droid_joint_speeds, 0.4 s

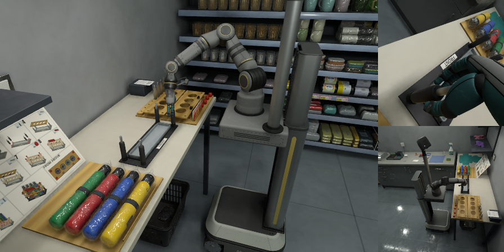R joints 44 45 65 108 -15 48 -79, 425 132 941, 5 -13 -99, -18 97 -14, 30, tips 13 18 105, 18 60 105, 3 60 105. Torso joints 580. Base. Camera -8 1180 1524, 27 -82 -51, -95 -30 -2

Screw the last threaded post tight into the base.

[-0.36, 0.12, 0.06, -0.19, -0.58, 0.66, -1.14, 0.71, -0.002, 0.013, 0.002, 0.000, -0.009, 0.000, 0.000, -0.010, 0.000, 0.000, 0.000, 0.000, 0.000]
